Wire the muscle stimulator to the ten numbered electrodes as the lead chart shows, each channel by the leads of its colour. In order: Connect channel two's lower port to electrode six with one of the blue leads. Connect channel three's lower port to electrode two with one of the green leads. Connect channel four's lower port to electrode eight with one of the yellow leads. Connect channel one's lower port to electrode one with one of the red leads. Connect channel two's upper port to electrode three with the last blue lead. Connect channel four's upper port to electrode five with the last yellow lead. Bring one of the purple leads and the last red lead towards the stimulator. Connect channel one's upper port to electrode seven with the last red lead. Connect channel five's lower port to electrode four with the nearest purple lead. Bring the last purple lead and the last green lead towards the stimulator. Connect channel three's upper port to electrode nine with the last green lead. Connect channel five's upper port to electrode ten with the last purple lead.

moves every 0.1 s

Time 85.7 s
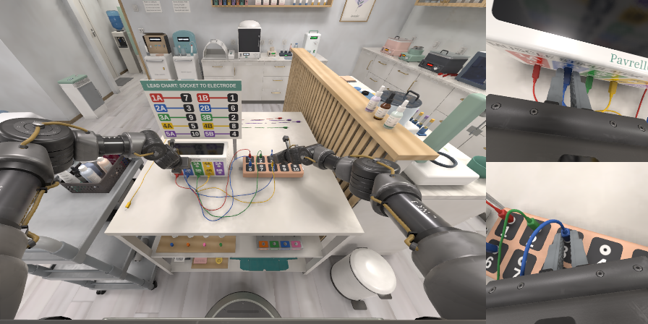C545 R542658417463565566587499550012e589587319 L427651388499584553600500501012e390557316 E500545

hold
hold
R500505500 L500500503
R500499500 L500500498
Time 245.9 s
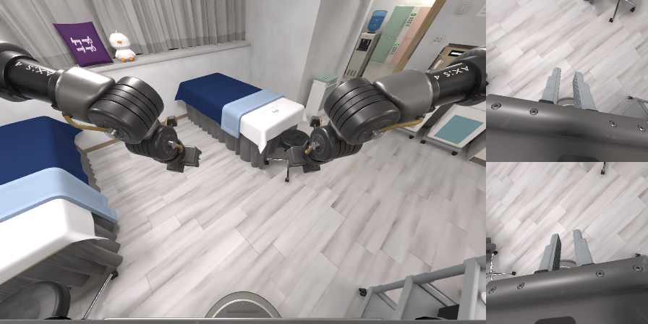C545 R543598342492585553599500514021e601513308 L458598342507585552599500487021e399510303 E500545

B562497457
B561497459
B558498460
B556498462
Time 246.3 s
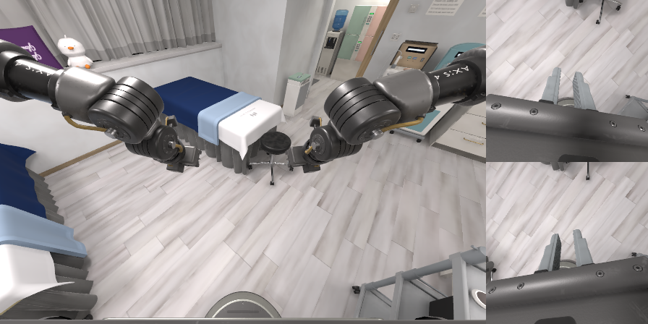C545 R543598342492585553599500514021e601513307 L458598342507585552599500487021e399510303 E500545

B553498463
B551498464
B547499467
B545499469
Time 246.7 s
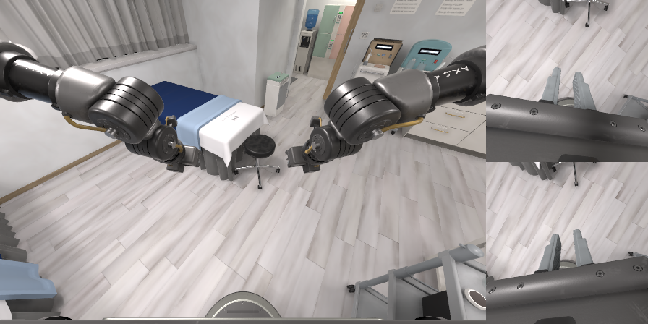C545 R543598342492585553599500515021e601513308 L458598342507585552599500487021e399510304 E500545

B543499470
B540499472
B537499474
R500499499 B534499476
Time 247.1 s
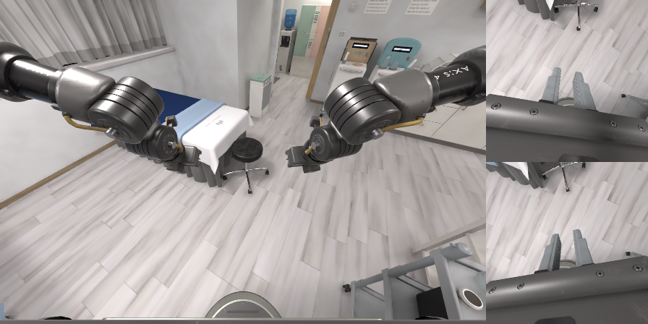C545 R543598342492585553599500514021e602513308 L458598342507585552599500487021e399510305 E500545

L500499498 B530500479
R499499498 L499499498 B528500482
B525500483
B521500484
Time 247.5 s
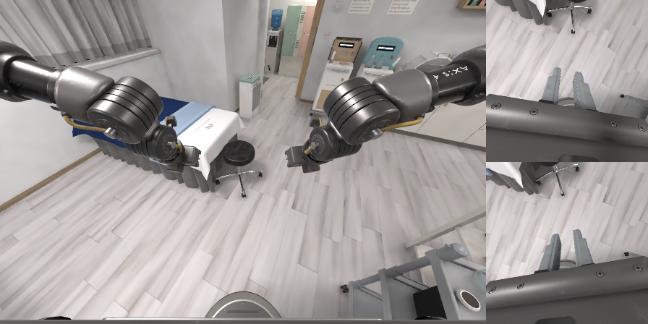C545 R543598342492585553599500514021e602513309 L458598342507585552599500487021e399510306 E500545

B517500486
B514500489
B511500491
L499499498 B508500492
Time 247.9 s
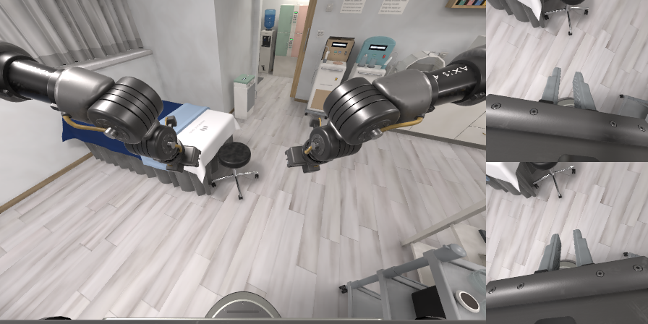C545 R543598342492585553599500515021e602513309 L458598342507585552599500487021e399510307 E500545

hold
B504500496
B513500491
B528500482
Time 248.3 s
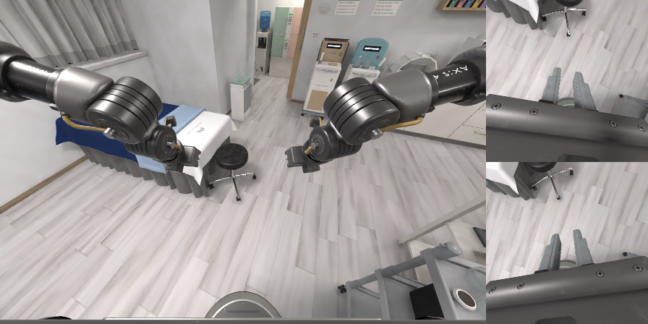C545 R543597343493584553599500514021e602513311 L458597343507585553599500487021e400511308 E500545

B541499477
L503504509 B551499472
B555499470
L501501502 B553499470
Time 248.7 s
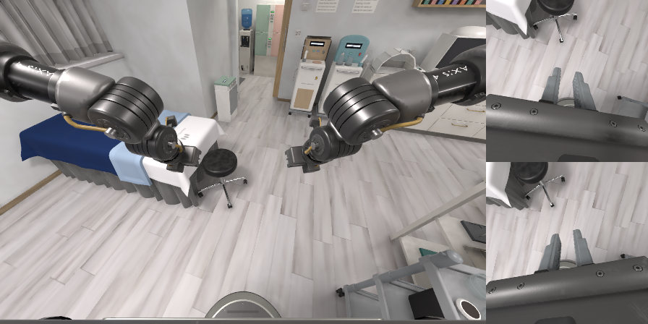C546 R543598342492585552599500514021e601513306 L458598342507585552599500487021e399510302 E500545

B546499473
B536500479
B522500487
R499498497 L498498496
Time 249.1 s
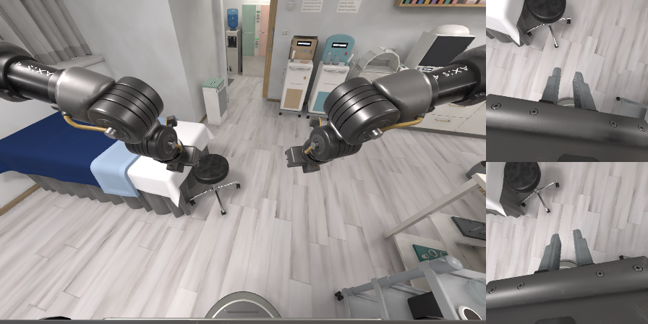C545 R543598342492585552599500515021e602513308 L458598342507585552599500487021e399510306 E500545

hold
hold
hold
hold
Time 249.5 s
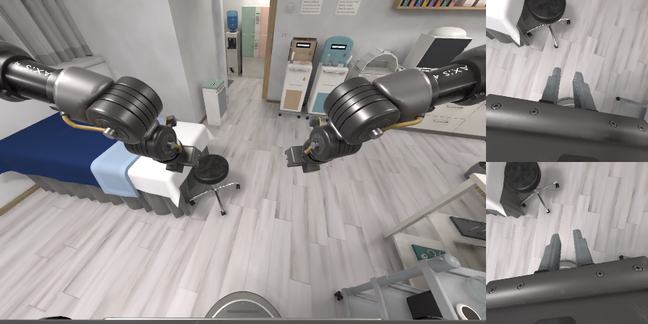C545 R543597342492585553599500514021e602513310 L458597342507585553599500487021e400510309 E500545

hold
hold
hold
hold
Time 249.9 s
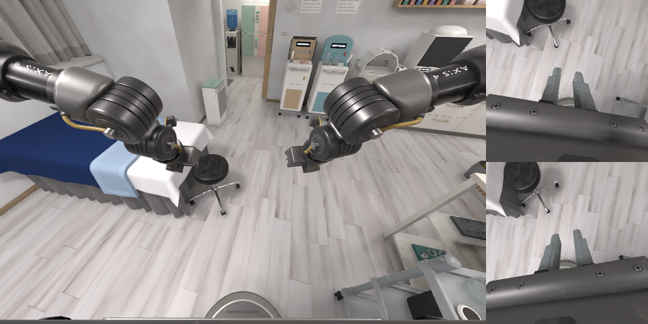C545 R543598342492585553599500514021e602513309 L458598342507585552599500487021e400510308 E500545

B501500500
B503500498
B507500495
B512500491
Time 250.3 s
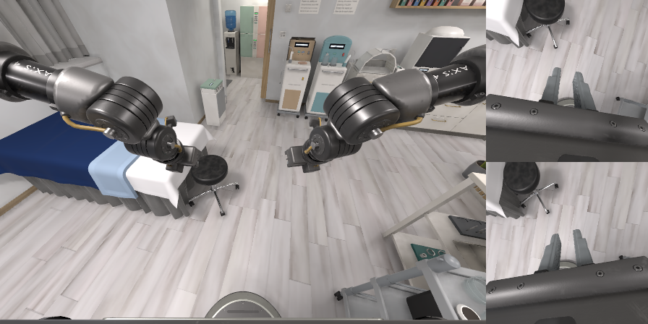C545 R543597342492585553599500514021e602513310 L458597342507585552599500487021e400510308 E500545

B517500488
B522500485
B526500481
B530499478
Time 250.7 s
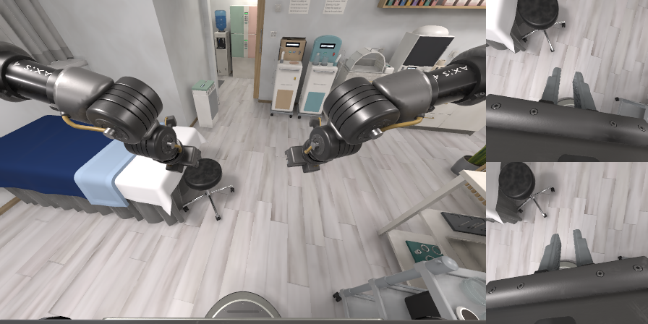C545 R543597342492585553599500514021e602513309 L458597342507585552599500487021e399510306 E500545

B534499476
B538499475
R501501501 B541499472
B545499468
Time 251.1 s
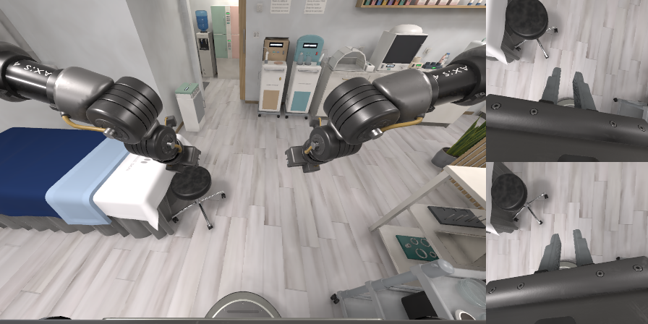C545 R543598342492585553599500514021e601513309 L458598342507585552599500487021e399510305 E500545

L501500501 B549498465
B553498462
B556498462
B558498461
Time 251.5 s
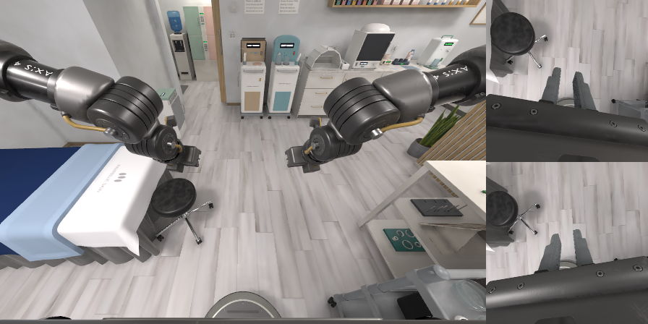C545 R543598342492585553599500514021e601513308 L458597342507585552599500487021e399510304 E500545

B560497457
B563497455
R502500499 B566497456
B567497455
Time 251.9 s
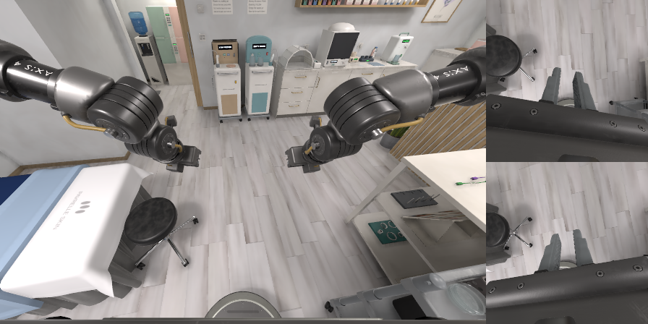C545 R543598342492585553599500514021e601513308 L458597342507585552599500487021e399510303 E500545

R501500501 B569497452
L501500500 B571497451
B572496450
B572496449
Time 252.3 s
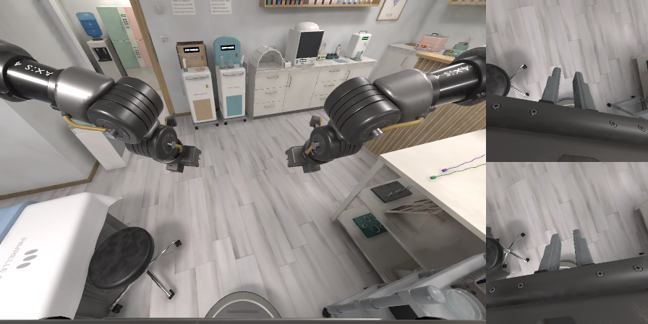C545 R543597342493585553599500514021e601513307 L458598342507585552599500487021e399510302 E500545

B573496450
B573496451
B574496449
B572496451
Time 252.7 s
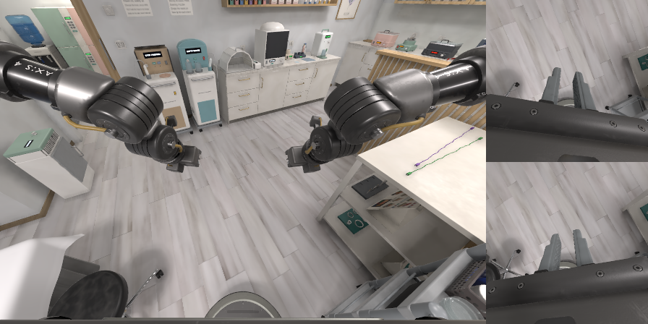C545 R543598342492585553599500514021e601513307 L458598342507585552599500487021e399510302 E500545

B573496450
B573496451
B570497452
B569497453
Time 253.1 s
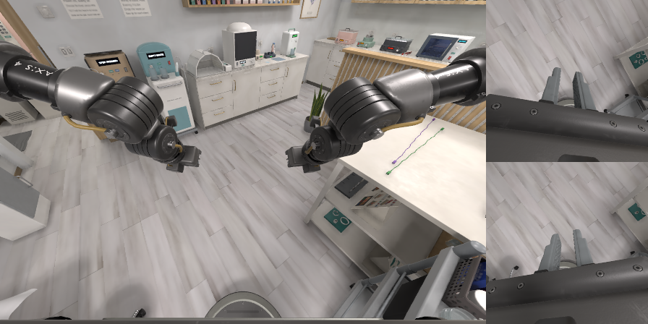C545 R543598342492585553599500514021e601513307 L458598342507585552599500487021e398510302 E500545

B568497452
B565497454
B563497456
B563497457
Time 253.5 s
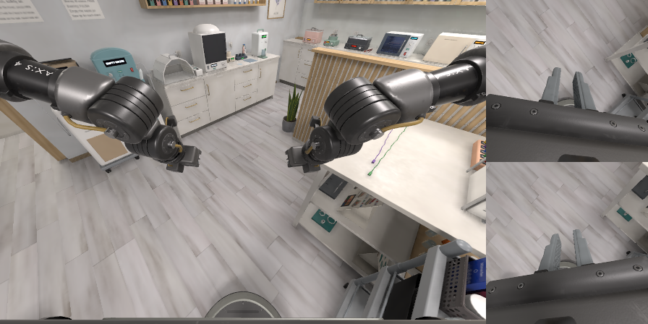C545 R543598342492585553599500514021e601513308 L458598342507585552599500487021e399510303 E500545

B559497460
B555498463
B553498465
B549498467
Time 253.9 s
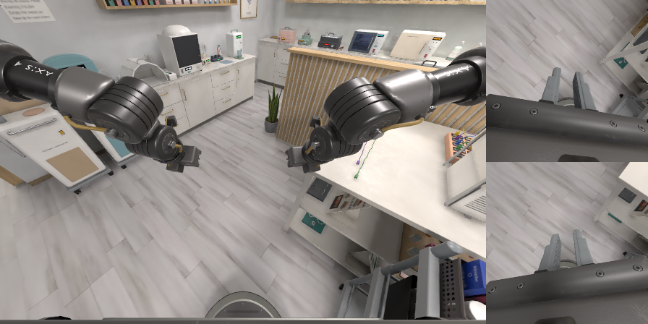C545 R543598342492585553599500514021e601513308 L458598342507585552599500487021e399510303 E500545

B546498469
B542498473
B539499475
B535499479
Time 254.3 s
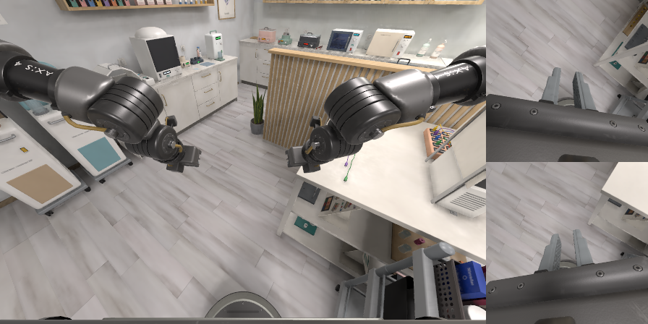C545 R543598342492585553599500515021e601513308 L458598342507585552599500487021e399510305 E500545

B530499481
L499499498 B526499484
R499499498 L499499497 B522499488
B517500491
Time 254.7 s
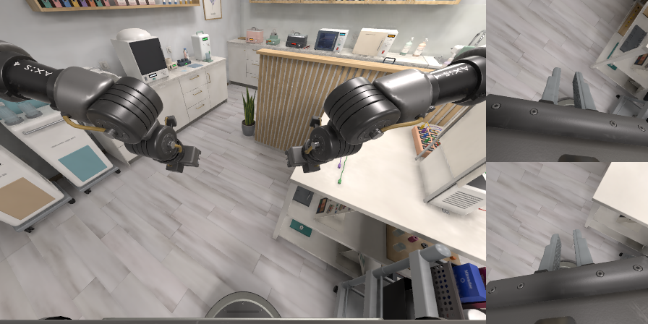C545 R543598342492585553599500514021e602513309 L458598342507585552599500487021e399510307 E500545

B513500493
B509500494
hold
B503500495
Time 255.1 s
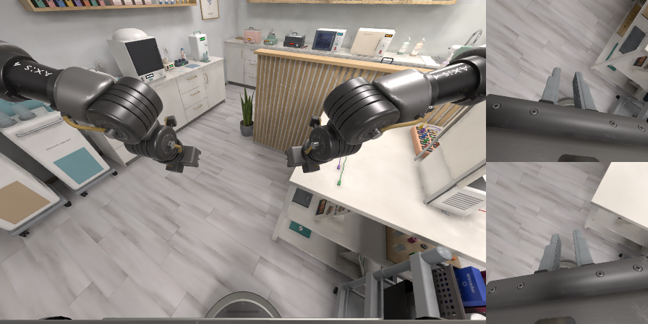C545 R543598342492585552599500514021e602513309 L458598342507585552599500487021e400510308 E500545

B508500487
B515499477
R502502503 L502501504 B522499469
L503502505 B529499462
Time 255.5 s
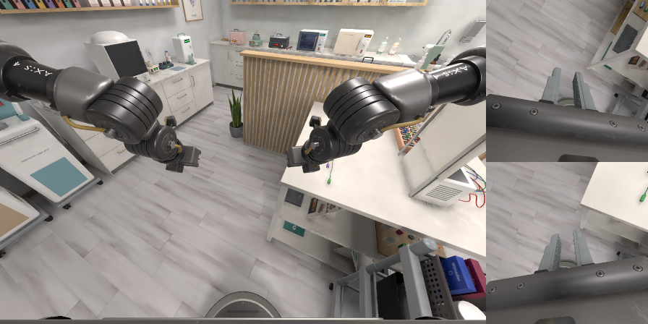C545 R543597342493585553599500514021e601513310 L458597342507585553599500487021e399510306 E500545

B535498455
R501500501 B540498445
R502500500 B545498440
L502499500 B549497434
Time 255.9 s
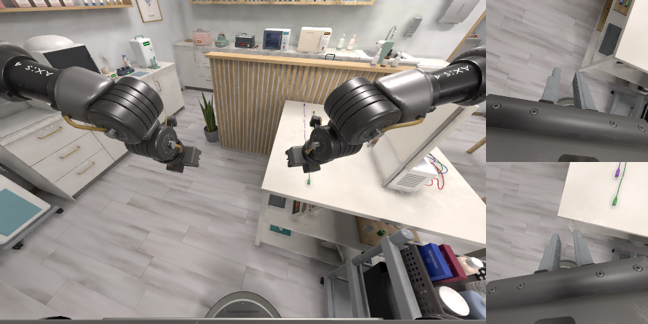C545 R543597342493585553599500515021e601513310 L458598342507585552599500487021e398510304 E500545

R502501501 B552497427
B555496424
B556496422
B555496422
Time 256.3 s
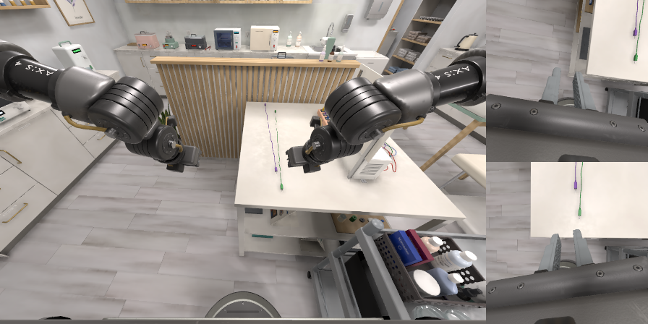C545 R543598342492585553599500514021e600513309 L458598342507585552599500487021e398510301 E500545

B555496422
B553496425
B551496428
B547496434
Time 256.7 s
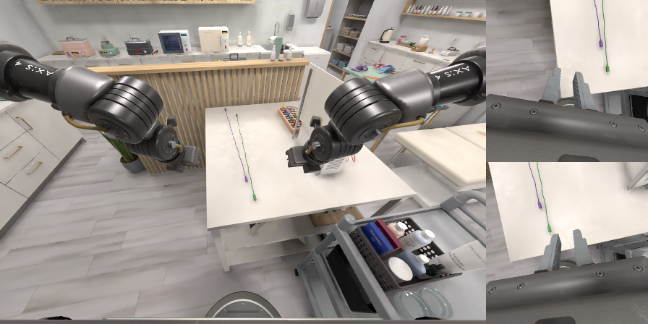C545 R543598342492585553599500514021e600513309 L458598342507585552599500487021e398510302 E500545

B544497440
B538498449
B532498457
L499499497 B526498465
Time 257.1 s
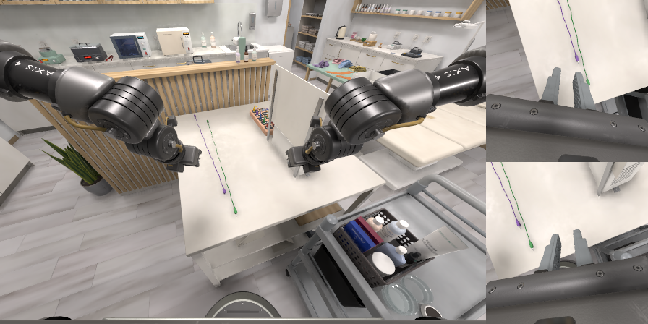C545 R543598342492585552599500515021e601513309 L458598342507585552599500487021e399510304 E500545

R499498497 B519499476
R498499498 B512499486
L497499497
hold
